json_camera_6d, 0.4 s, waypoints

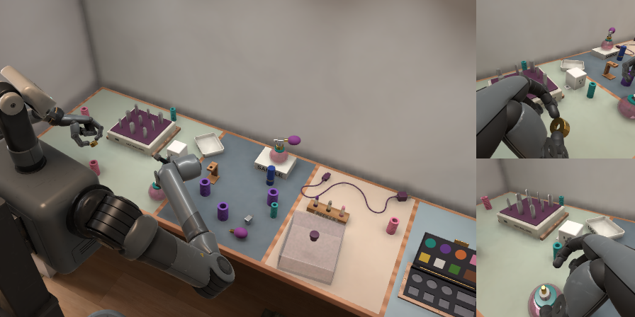R -257 62 1577, -61 55 58, 21 -59 78, 36, tips 17 10 116, 27 81 115, 6 44 73, -13 41 64. L -506 -55 1635, 42 86 28, -66 50 -55, 10, tips 17 -27 108, 25 -62 109, 6 -45 64, -14 -43 56. Base. Camera 1230, 3 -73 -68
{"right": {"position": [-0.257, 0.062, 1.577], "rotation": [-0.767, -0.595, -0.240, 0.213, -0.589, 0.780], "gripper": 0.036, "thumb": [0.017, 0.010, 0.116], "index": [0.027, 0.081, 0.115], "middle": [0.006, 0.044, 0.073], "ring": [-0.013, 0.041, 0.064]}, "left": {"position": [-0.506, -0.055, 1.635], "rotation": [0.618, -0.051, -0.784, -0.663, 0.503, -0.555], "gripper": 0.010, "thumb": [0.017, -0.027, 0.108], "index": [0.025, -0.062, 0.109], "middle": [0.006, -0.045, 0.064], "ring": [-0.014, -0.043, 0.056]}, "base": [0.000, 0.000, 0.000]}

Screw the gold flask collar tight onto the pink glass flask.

{"right": {"position": [-0.227, 0.105, 1.576], "rotation": [-0.425, -0.765, -0.483, 0.336, -0.629, 0.701], "gripper": 0.062, "thumb": [0.017, -0.008, 0.123], "index": [0.028, 0.100, 0.125], "middle": [0.006, 0.044, 0.075], "ring": [-0.013, 0.041, 0.066]}, "left": {"position": [-0.506, -0.055, 1.634], "rotation": [0.618, -0.050, -0.784, -0.662, 0.503, -0.555], "gripper": 0.000, "thumb": [0.019, -0.038, 0.103], "index": [0.024, -0.050, 0.103], "middle": [0.006, -0.045, 0.063], "ring": [-0.014, -0.043, 0.056]}, "base": [0.000, 0.000, 0.000]}
